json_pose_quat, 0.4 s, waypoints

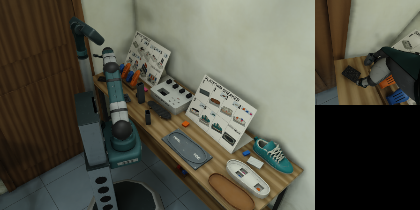R 77 766 132, -28 11 -95, 44 90 -2, 42, tips 15 8 125, 15 86 126, 6 44 75. Base. Camera -46 -1139 1370, 20 73 -66, 96 -28 -2
{"arm": {"position": [0.077, 0.766, 0.132], "rotation": [0.151, -0.222, -0.963, -0.025], "gripper": 0.042, "thumb": [0.015, 0.008, 0.125], "index": [0.015, 0.086, 0.126], "middle": [0.006, 0.044, 0.075]}, "base": [0.000, 0.000, 0.000]}

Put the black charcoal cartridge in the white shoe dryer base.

{"arm": {"position": [0.060, 0.796, 0.062], "rotation": [0.163, -0.221, -0.961, -0.036], "thumb": [0.015, 0.007, 0.125], "index": [0.015, 0.085, 0.125]}}
